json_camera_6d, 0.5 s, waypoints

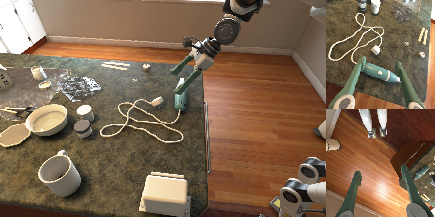R 573 -355 575, 0 72 70, -79 43 -44, 124. L 53 -107 743, -59 54 60, -9 -78 61, 95. Camera 556, 0 -72 -70
{"right": {"position": [0.573, -0.355, 0.575], "rotation": [0.613, 0.551, -0.566, -0.790, 0.428, -0.439], "gripper": 0.124}, "left": {"position": [0.053, -0.107, 0.743], "rotation": [-0.804, -0.306, -0.510, -0.091, -0.784, 0.614], "gripper": 0.095}}

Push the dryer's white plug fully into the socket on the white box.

{"right": {"position": [0.573, -0.355, 0.575], "rotation": [0.613, 0.551, -0.566, -0.790, 0.428, -0.440], "gripper": 0.124}, "left": {"position": [0.035, -0.098, 0.748], "rotation": [-0.836, -0.443, -0.325, 0.082, -0.685, 0.724], "gripper": 0.055}}
